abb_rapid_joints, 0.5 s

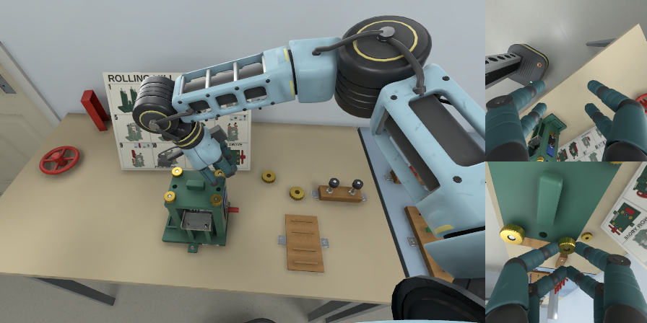R joints 101 10 -108 87 -84 100 -103, 446 -72 1052, -2 -43 -90, 100 -3 0, 16, tips 19 -15 129, 19 17 130, -19 5 127, -19 -4 127. L joints 120 99 -104 125 -84 105 58, 335 400 1128, -1 -1 -100, 87 50 -1, 56, tips 19 36 131, 19 -36 131, -19 -36 131, -19 36 131. Torso joints 793. Base. Camera 126 -17 1487, 60 -17 -78, -28 -96 0
T_ROB_R: MoveAbsJ [101.1,9.6,-108.1,87.4,-83.9,99.6,-103.3], vmax, fine, tool0;
T_ROB_R: g_MoveTo 15.7;
T_ROB_R: Set_thumb [18.9,-15.0,129.1];
T_ROB_R: Set_index [18.6,16.9,129.9];
T_ROB_R: Set_middle [-18.6,5.0,126.6];
T_ROB_R: Set_ring [-18.6,-4.1,126.6];
T_ROB_L: MoveAbsJ [120.1,98.6,-104.5,125.5,-84.2,105.1,58.0], vmax, fine, tool0;
T_ROB_L: g_MoveTo 56.0;
T_ROB_L: Set_thumb [18.8,36.0,130.7];
T_ROB_L: Set_index [18.6,-36.2,130.8];
T_ROB_L: Set_middle [-18.6,-36.4,131.2];
T_ROB_L: Set_ring [-18.6,35.7,130.9];
Set_torso [793.4];
Set_base [0.0,0.0,0.0];

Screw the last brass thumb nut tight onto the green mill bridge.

T_ROB_R: MoveAbsJ [96.9,15.6,-105.5,75.2,-61.4,96.6,-44.6], vmax, fine, tool0;
T_ROB_R: g_MoveTo 0.7;
T_ROB_R: Set_thumb [18.7,17.1,108.8];
T_ROB_R: Set_index [18.6,-30.0,91.9];
T_ROB_R: Set_middle [-18.6,-30.2,94.9];
T_ROB_R: Set_ring [-18.6,30.7,94.7];
T_ROB_L: MoveAbsJ [120.2,98.7,-104.3,125.7,-84.1,105.3,58.1], vmax, fine, tool0;
T_ROB_L: g_MoveTo 56.4;
T_ROB_L: Set_thumb [18.8,36.2,130.7];
T_ROB_L: Set_index [18.6,-36.5,130.9];
T_ROB_L: Set_middle [-18.6,-36.5,130.9];
T_ROB_L: Set_ring [-18.6,36.6,130.8];
Set_base [0.1,0.0,0.0];
